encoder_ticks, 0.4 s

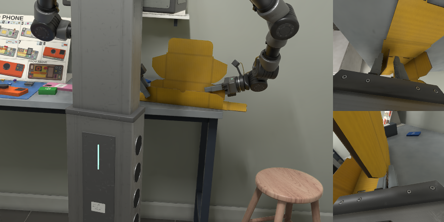R joints 49 41 -112 59 8 62 -137, 446 -224 47, -7 96 -28, 100 7 0, 3. L joints 34 28 -86 109 -30 -42 37, 330 2 36, 17 -56 -81, 99 8 15, 28. Torso joints 884. Base. Camera -1236 -452 495, 92 22 -31, 25 -97 5
2605,2509,779,2723,2137,2755,488,3,2433,2364,1072,3285,1705,1573,2472,28,884,0,0,2048

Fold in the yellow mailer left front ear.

2606,2506,774,2718,2136,2761,483,0,2437,2315,1057,3270,1812,1500,2355,28,884,0,0,2048
